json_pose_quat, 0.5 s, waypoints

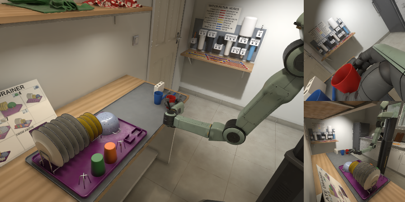R 659 107 53, 96 -10 -28, -11 -99 0, 54, tips 19 18 149, 31 92 150, 9 89 150, -14 49 79. Base. Camera -251 768 726, 75 -42 -52, -44 -90 9
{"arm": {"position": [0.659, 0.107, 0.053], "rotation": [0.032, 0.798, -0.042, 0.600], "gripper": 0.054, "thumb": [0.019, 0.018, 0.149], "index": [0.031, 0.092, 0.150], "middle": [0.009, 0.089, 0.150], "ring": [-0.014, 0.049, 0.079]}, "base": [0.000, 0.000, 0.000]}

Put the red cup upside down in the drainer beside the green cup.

{"arm": {"position": [0.657, 0.108, 0.061], "gripper": 0.037, "thumb": [0.021, 0.033, 0.146], "index": [0.030, 0.084, 0.149], "middle": [0.008, 0.083, 0.148], "ring": [-0.014, 0.049, 0.072]}}
